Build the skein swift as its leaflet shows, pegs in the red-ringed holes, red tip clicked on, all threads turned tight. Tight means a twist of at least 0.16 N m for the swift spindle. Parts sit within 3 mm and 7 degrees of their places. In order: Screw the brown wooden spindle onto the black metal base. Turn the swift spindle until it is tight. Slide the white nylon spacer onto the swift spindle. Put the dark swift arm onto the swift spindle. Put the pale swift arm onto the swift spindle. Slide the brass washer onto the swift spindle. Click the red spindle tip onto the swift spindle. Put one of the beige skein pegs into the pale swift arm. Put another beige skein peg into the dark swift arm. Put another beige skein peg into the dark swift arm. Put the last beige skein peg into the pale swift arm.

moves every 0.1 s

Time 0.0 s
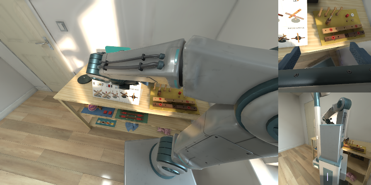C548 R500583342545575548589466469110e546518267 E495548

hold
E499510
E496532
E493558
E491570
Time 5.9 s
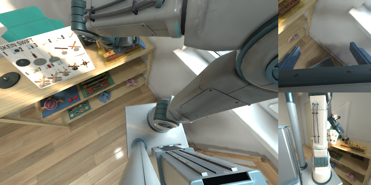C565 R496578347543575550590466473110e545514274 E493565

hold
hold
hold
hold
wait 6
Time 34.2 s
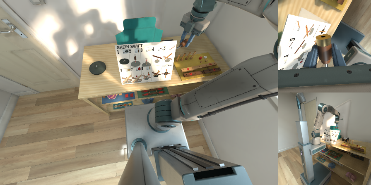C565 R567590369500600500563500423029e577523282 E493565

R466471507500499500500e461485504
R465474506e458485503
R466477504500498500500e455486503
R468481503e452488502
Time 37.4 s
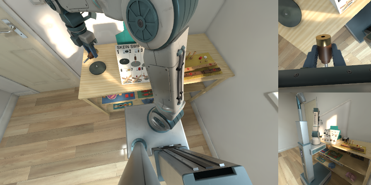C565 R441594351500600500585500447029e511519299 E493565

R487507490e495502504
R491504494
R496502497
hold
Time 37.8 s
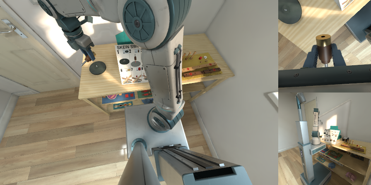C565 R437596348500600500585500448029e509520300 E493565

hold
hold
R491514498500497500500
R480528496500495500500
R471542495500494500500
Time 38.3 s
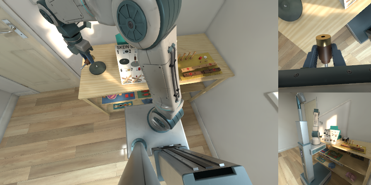C565 R432603347501600500587499451029e507522302 E493565

R468545495500493500500
R468548494500493501500
R466548494500492501500
R466548494500493501500
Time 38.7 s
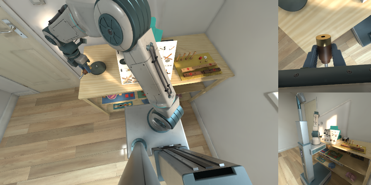C565 R419622345500600500592500460029e495529309 E493565

R468548495501493500500
R471550495501493500500
R474551496500494501500
R479551497500495501500
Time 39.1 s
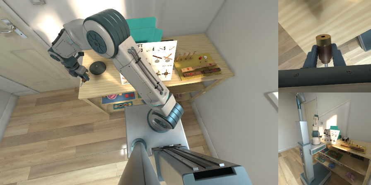C565 R408643343500600500595500468029e482541315 E493565

R484549498
R489547498500498500500
R492545499500498500500e480524504
R496537500
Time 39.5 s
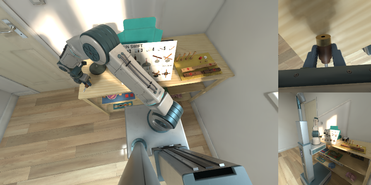C565 R404662342500600499596499472029e473551318 E493565

R498528499
R500518500
R501513500
R500509500
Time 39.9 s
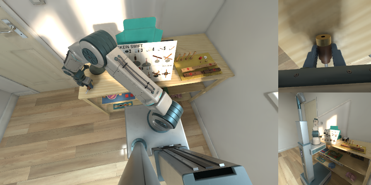C565 R403669343500600500596500472029e470556319 E493565

R500508500
R500505500
hold
hold
R501502500500500500515
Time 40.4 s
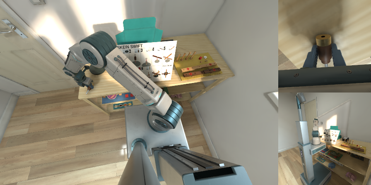C565 R403670343500600500596500472029e469557320 E493565

hold
hold
hold
R500499500505500499500
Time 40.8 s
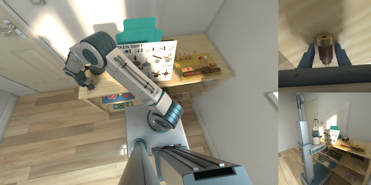C565 R404671343500600500596500472044e469557320 E493565

R500498502514500496500
R500496502521500494500
R500495503524500493500
R501496504525500493500
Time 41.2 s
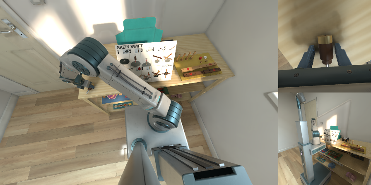C565 R404670344507597523596500472044e463556307 E493565

R501497504526500493500
R500497503526500494500
R500498503526500493500
R500498503524500493500
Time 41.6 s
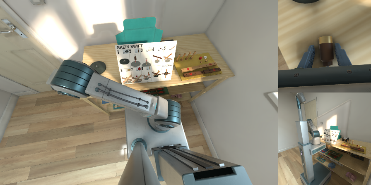C565 R404669345516583554596500472044e455560288 E493565

R500499502522500494500
R500498502517500496500
hold
hold
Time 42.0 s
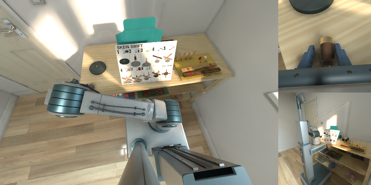C565 R404669346521567571596500472044e450568278 E493565

hold
hold
R502501500
R505502500500500500460
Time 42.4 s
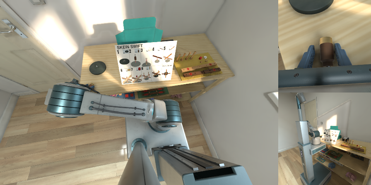C565 R404669346521567571596500472044e450568277 E493565

R504501500500500500460
R502500500500500500465
hold
R501499500
R501493500496500501500
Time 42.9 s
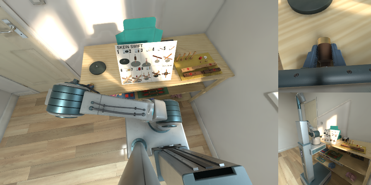C565 R405669346521567571596500472029e450567277 E493565

R501488500491500503500
R501487501483501505500
R500491500477501506500
R500494500473500507500
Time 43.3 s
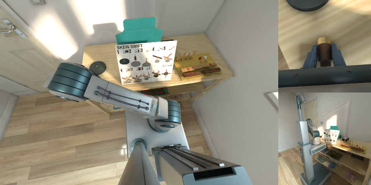C565 R405665345516584552596500471029e456558287 E493565

R500496498472499508500
R500497498472500508500
R499497497472500508500
R499498498472500507500
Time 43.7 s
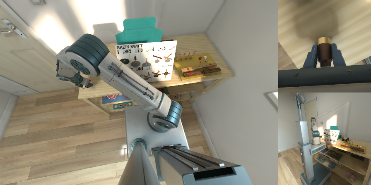C565 R405664344505598518596500472029e466552307 E493565

R499499497472500508500
R499500497472500508500e521512547
R499500497472500508500
R499500497472499508500
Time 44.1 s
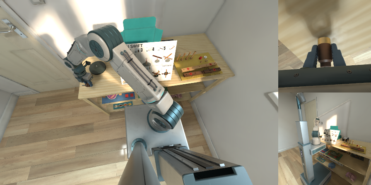C565 R404663343495598481596500472029e475555325 E493565

R499501498472500508500
R500501498472500508500
R500501498473500507500
R499501498476500507500
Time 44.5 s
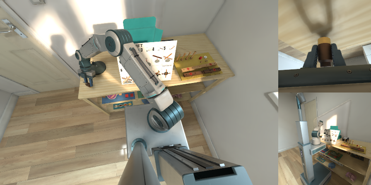C565 R404663343485584447596500472029e482567341 E493565

R499501498480500506500
R500500499488500504500
hold
R500499500499500500500
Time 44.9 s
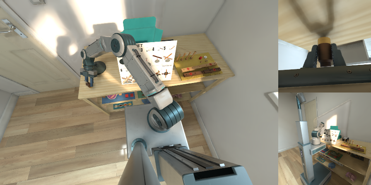C565 R404663343481575436596500472029e485575348 E493565

hold
R500500500
R500502499
R500506499
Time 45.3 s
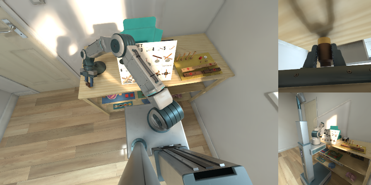C565 R404664342481574436596500472029e484576348 E493565

R500509500
R500509501
R500506500
hold
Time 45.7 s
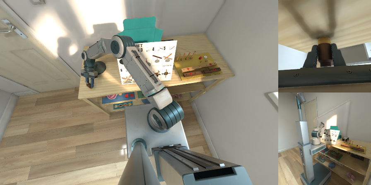C565 R404666343481574436596500472029e484578349 E493565

hold
R501502500500500500523
hold
hold
hold
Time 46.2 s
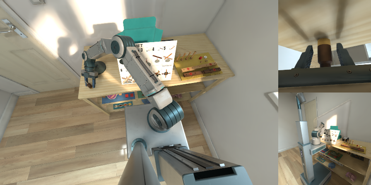C565 R404667343481574435596500472052e484578349 E493565

R500498500504498499500
R501496500510493498500
R501494499515489497500
R502494499517486497500
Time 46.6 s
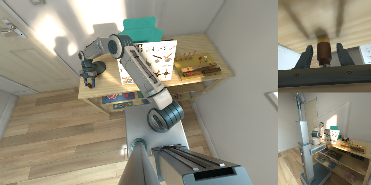C565 R404666342488581443598500480052e481574345 E493565

R501494500518486497500
R501495501519486498500
R500496500519486499500
R500497501519486501500
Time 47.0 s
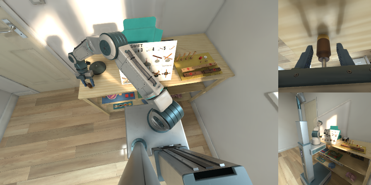C565 R404664343500593464600500499052e477566336 E493565

R499498501518486501500
R499498501518486502500
R499498501518486503500
R499498501517487504500
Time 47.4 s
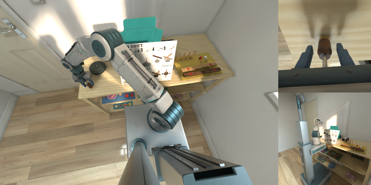C565 R404664343502599489598500519052e475558327 E493565

R499498501512491503500
R499499500506496501500
R500500501502499500500
hold
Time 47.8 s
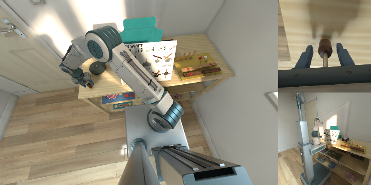C565 R404663343500600500596500527052e474554323 E493565

hold
R501504499
R502507500500500500460
R502506500500500500460
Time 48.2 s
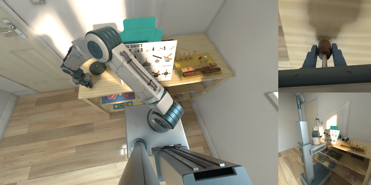C565 R404665343500600500596500527029e474555323 E493565

R500502500500500500469
hold
R500499500
R500488500
R500475500
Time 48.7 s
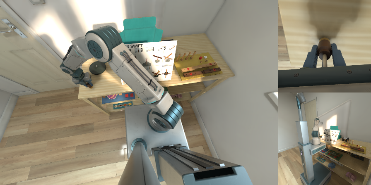C565 R404664343500600500596500527029e474554323 E493565

R500469500
R501473500e506487493
R500484500
hold
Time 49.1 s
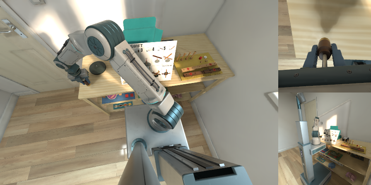C565 R404653343500600500596500527029e477549321 E493565

hold
hold
R502494512500497500500
R503490525500493500500
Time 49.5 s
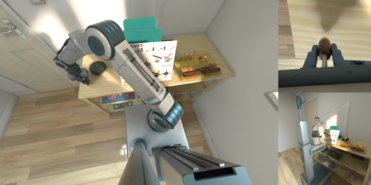C565 R404652346500600500595500530029e477550321 E493565

R504490541500488500500
R505494549500485500500
R505497554500484500500
R505499556500484500500
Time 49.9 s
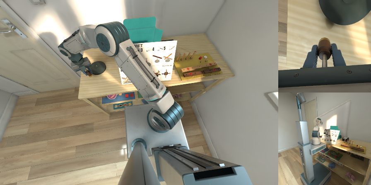C565 R406650365500600500588500548029e480555330 E493565

R505501555500484500500
R505502554500484500500
R504502547500486500500
R503502540500488500500
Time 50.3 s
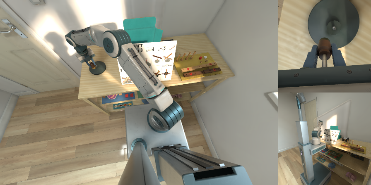C565 R408651385500600499576500565029e480567340 E493565

R502504531501490500500
R502505523501493500500
R501504512500496500500
hold
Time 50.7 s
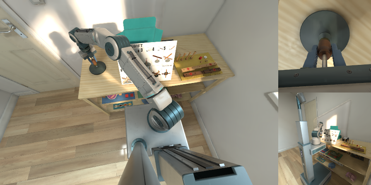C565 R409653393500600500570500572029e479575343 E493565

hold
hold
hold
R501504501
R501508501
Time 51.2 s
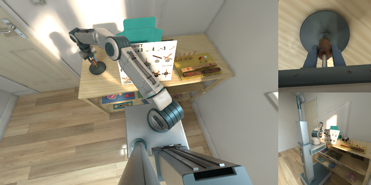C565 R409654394500600500570500572029e479575344 E493565

R501510501
R500508500
R500507500
R500507500
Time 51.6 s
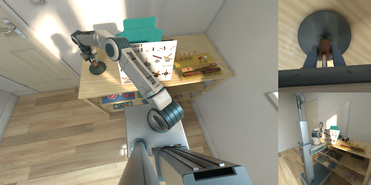C565 R409657394500600500570500572029e479577344 E493565

R500505500
hold
hold
R500501500501525501500
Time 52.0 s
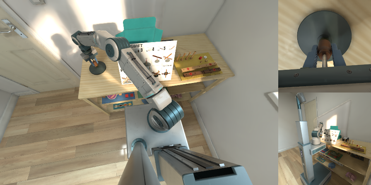C565 R409658394500600500571500571029e479577344 E493565

R500501500501550501500
R500501500501564501500
R500501500501565500500
R500501500501565500500
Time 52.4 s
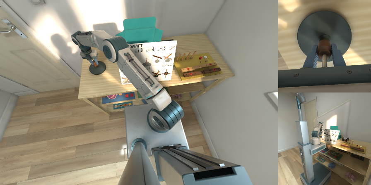C565 R409658394500600500600500492029e477576342 E493565

R500501500501565501500
R500501500501565501500
R501501500501566501500
R501501500500566501500
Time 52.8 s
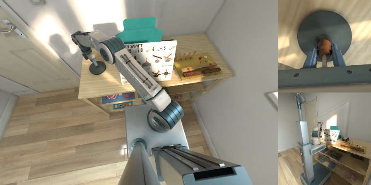C565 R409658394500600500556500417029e474575339 E493565

R501501500500565501500
R501501499501565500500
R501501499501565500500
R501501499501566500500
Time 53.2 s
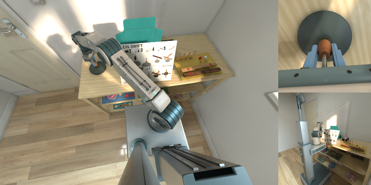C565 R409658394500600500481500402029e471575336 E493565

R501501499501565500500e491499489
R501501499501565501500
R501500499501565501500
R501500498500566500500
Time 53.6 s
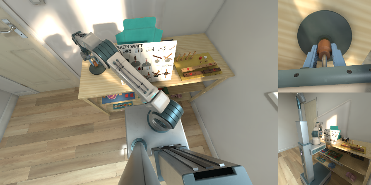C565 R409658394500600500407500464029e468574333 E493565

R501500498500566500500
R500500498500565500500
R500500498500565501500
R500500498500565501500
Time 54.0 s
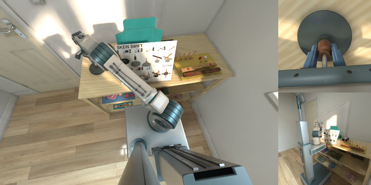C565 R409658394500600500409500541029e466576330 E493565

R500500498500565501500
R499500498500565501500
R499500498500565501500
R499500498501565501500e490503489
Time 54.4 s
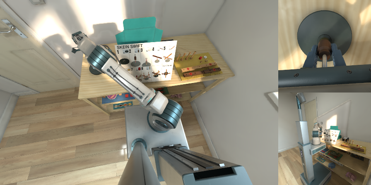C565 R409658394500600499486501599029e463577327 E493565

R499500499501565501500
R499500499501566501500
R499500499501562501500
R499500499501540501500
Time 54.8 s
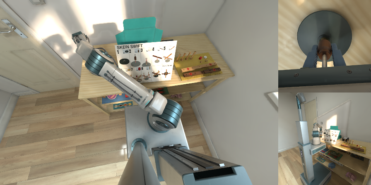C565 R410659394500600499560500580029e460579324 E493565

R499500499501517500500
hold
hold
hold
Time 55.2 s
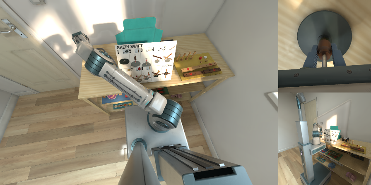C565 R409659394500600499571500570029e460579324 E493565

R499500499501499500510
R499500499501499500509
hold
hold
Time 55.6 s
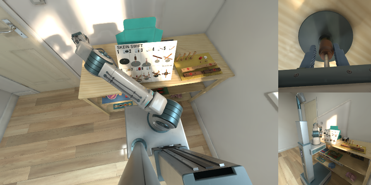C565 R409659393500600500571500571038e459579324 E493565

R501500501500486500500
R500500500500463500500
R501500500500444500500
R500499500500436500500
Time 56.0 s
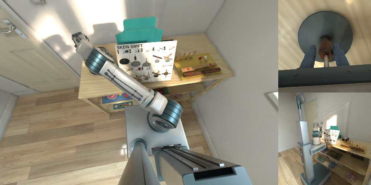C565 R409659393500600500525500597038e461578325 E493565

R500499500500434500500
R500500501500434499500
R501500500500435499500
R501499500500435500500
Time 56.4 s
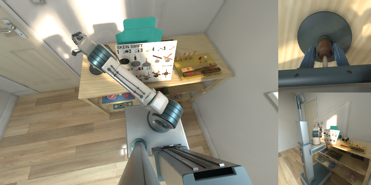C565 R409659394500600500448500586038e464576328 E493565

R501499500500435500500
R500500500500435499500e505499506
R500500500500435499500
R500500500500435499500
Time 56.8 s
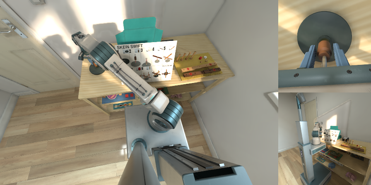C565 R409659394500600500400500502038e466575330 E493565

R501499500499435500500
R500500500499435499500
R500500500500435499500
R501500500500435500500
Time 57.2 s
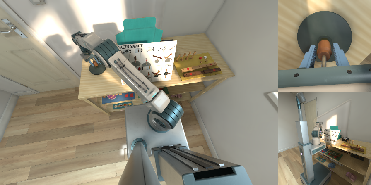C565 R409659394500600500437500423038e469575334 E493565

R501500500500435500500
R501500501500435500500
R499500500500435499500
R500499500500435499500
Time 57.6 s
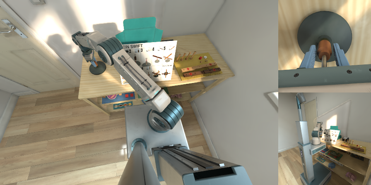C565 R409658394500600500521500402038e472574337 E493565

R500500500500435499500
R501500500500435500500
R501500500500434500500
R501500500500434500500e505500505
